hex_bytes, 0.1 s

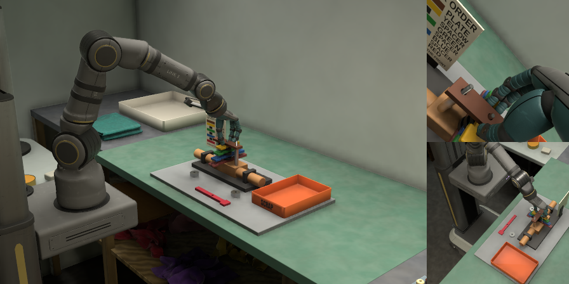R 38 581 1601, 0 100 0, 78 0 62, 22, tips 13 21 105, 20 56 106, 5 56 105. Base. Camera 711, 0 34 94, 100 1 0

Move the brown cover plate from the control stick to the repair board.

800800800800800800EC08007E88027F482680280D830802800800800
